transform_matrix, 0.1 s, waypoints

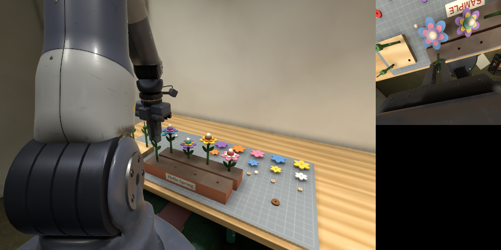R 385 181 144, 0 0 -100, 0 -100 0, 15. Base. Camera -31 -192 421, 79 47 -39, 50 -86 -1
matrix: 1.000 -0.001 0.000 0.385 -0.001 -1.000 -0.002 0.181 0.000 0.002 -1.000 0.144; gripper: 0.015
base: 0.000 0.000 0.000

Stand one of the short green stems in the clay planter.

matrix: 1.000 0.000 0.000 0.386 0.000 -1.000 0.000 0.181 0.000 0.000 -1.000 0.132; gripper: 0.009
